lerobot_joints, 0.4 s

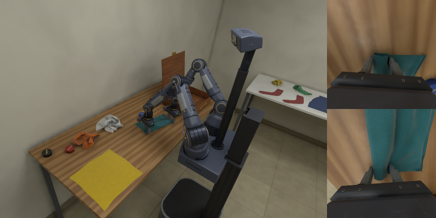R joints -10 49 -7 111 -37 26 -36, 422 -152 13, 1 0 -100, 97 -26 1, 46. L joints -41 68 -44 94 35 38 -117, 492 89 13, 1 0 -100, 96 -26 1, 47. Torso joints 593. Base. Camera -204 1045 1006, 43 -72 -55, -82 -57 11
{"right_j1.pos": -9.6, "right_j2.pos": 48.9, "right_j3.pos": -6.5, "right_j4.pos": 111.5, "right_j5.pos": -36.8, "right_j6.pos": 25.9, "right_j7.pos": -35.9, "right_grip.pos": 42, "left_j1.pos": -40.9, "left_j2.pos": 68.3, "left_j3.pos": -43.7, "left_j4.pos": 93.5, "left_j5.pos": 35.4, "left_j6.pos": 38.0, "left_j7.pos": -116.9, "left_grip.pos": 42, "t1.pos": 592.6, "forward.pos": 0.0, "left.pos": 0.0, "turn_left.pos": 0.0}

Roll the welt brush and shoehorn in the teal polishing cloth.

{"right_j1.pos": -9.6, "right_j2.pos": 49.2, "right_j3.pos": -6.8, "right_j4.pos": 111.5, "right_j5.pos": -36.7, "right_j6.pos": 25.4, "right_j7.pos": -35.5, "right_grip.pos": 37, "left_j1.pos": -40.5, "left_j2.pos": 68.6, "left_j3.pos": -43.6, "left_j4.pos": 93.2, "left_j5.pos": 35.3, "left_j6.pos": 38.4, "left_j7.pos": -116.8, "left_grip.pos": 37, "t1.pos": 592.4, "forward.pos": -0.1, "left.pos": -0.1, "turn_left.pos": 0.0}
